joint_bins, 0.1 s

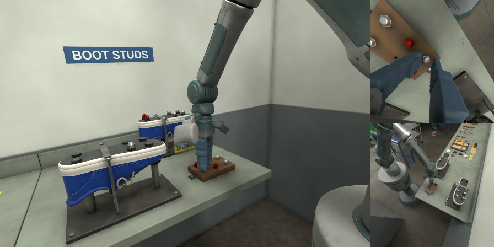R joints 2 30 116 8 35 -29, 505 2 51, -3 8 -100, -34 94 9, 23. Torso joints 135. Camera 88 420 353, 74 -63 -25, -66 -75 -7

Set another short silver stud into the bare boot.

128 129 128 128 126 128 65 128
